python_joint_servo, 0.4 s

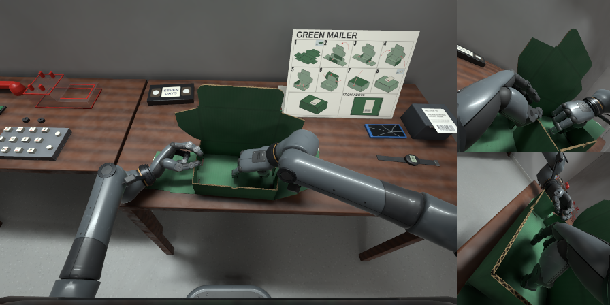R joints 26 51 -55 115 56 -44 -30, 481 -64 20, 22 1 -97, 12 99 4, 45, tips 15 4 123, 27 88 125, 6 44 73, -13 40 65. L joints -6 13 0 97 103 -57 -15, 497 95 82, -4 -99 -16, -97 8 -24, 15, tips 19 -34 122, 25 -61 124, 6 -68 125, -13 -40 63. Torso joints 673. Base. Head 0 54. Camera 119 0 638, 58 0 -81, 0 -100 0
right.servo_j([0.449, 0.890, -0.968, 2.001, 0.984, -0.767, -0.530])
right.gripper.move(0.045)
right.move_thumb(0.015, 0.004, 0.123)
right.move_index(0.027, 0.088, 0.125)
right.move_middle(0.006, 0.044, 0.073)
right.move_ring(-0.013, 0.040, 0.065)
left.servo_j([-0.107, 0.232, -0.002, 1.699, 1.806, -0.989, -0.267])
left.gripper.move(0.015)
left.move_thumb(0.019, -0.034, 0.122)
left.move_index(0.025, -0.061, 0.124)
left.move_middle(0.006, -0.068, 0.125)
left.move_ring(-0.013, -0.040, 0.063)
torso.move(0.673)
base.move(0.000, 0.000, 0.000)
head.move(0.001, 0.949)

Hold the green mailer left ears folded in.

right.servo_j([0.446, 0.884, -0.977, 1.975, 0.998, -0.754, -0.552])
right.gripper.move(0.047)
right.move_thumb(0.017, 0.004, 0.123)
right.move_index(0.027, 0.089, 0.125)
left.servo_j([-0.101, 0.216, 0.012, 1.665, 1.827, -1.010, -0.326])
left.gripper.move(0.014)
left.move_thumb(0.017, -0.032, 0.123)
left.move_index(0.025, -0.062, 0.124)
left.move_middle(0.006, -0.065, 0.124)
left.move_ring(-0.013, -0.040, 0.062)
torso.move(0.672)
head.move(-0.001, 0.950)
